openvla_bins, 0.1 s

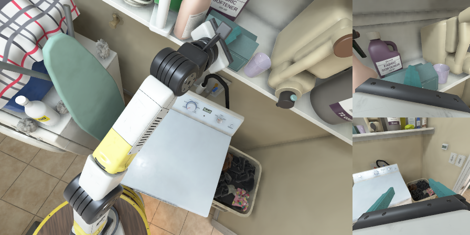R 122 634 471, 51 -49 71, 78 62 -13, 110. L 165 -239 462, 64 -57 51, 51 82 27, 0. Camera 1925, 24 -29 -93

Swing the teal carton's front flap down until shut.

128 128 128 128 128 128 255 127 128 132 128 128 128 1
